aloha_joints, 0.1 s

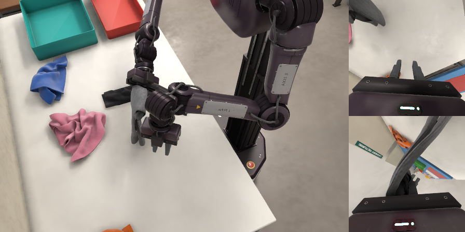R joints 27 37 -70 99 -4 2 -6, 469 84 1046, 43 87 -24, -72 18 -67, 8. L joints 9 21 -20 107 46 -111 26, 467 260 1033, 9 11 -99, -77 64 0, 30. Torso joints 916. Base. Camera 597 692 1919, -21 -50 -84, -92 40 -2
[0.149, 0.369, -0.357, 1.875, 0.801, -1.945, 0.451, 0.28, 0.474, 0.646, -1.216, 1.734, -0.066, 0.034, -0.100, 0.07, 0.916, 0.000, 0.000, 0.000]

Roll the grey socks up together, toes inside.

[0.149, 0.369, -0.357, 1.875, 0.801, -1.945, 0.451, 0.28, 0.506, 0.655, -1.249, 1.733, -0.058, 0.036, -0.227, 0.07, 0.916, 0.000, 0.000, 0.000]
